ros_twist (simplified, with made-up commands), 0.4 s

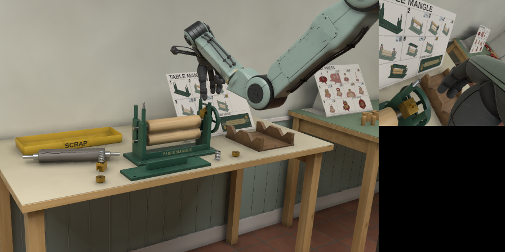R 477 -526 241, -11 -5 -99, -33 -94 8, 77, tips 19 9 149, 30 104 150, 8 107 150, -13 48 80. Base. Camera 368 1101 558, 11 -96 -27, -99 -12 5

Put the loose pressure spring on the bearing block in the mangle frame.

twist: {linear: {x: -0.043, y: 0.064, z: 0.019}, angular: {x: 0.05, y: 0.11, z: 1.14}}
gripper: {position: 0.046}
thumb: {thumb_x: -0.001, thumb_y: 0.029, thumb_z: 0.000}
index: {index_x: 0.000, index_y: -0.035, index_z: 0.000}
middle: {middle_x: 0.000, middle_y: -0.035, middle_z: 0.000}
ring: {ring_x: 0.000, ring_y: 0.000, ring_z: 0.000}
cmd_vel: {linear: {x: 0.000, y: 0.000}, angular: {z: 0.000}}
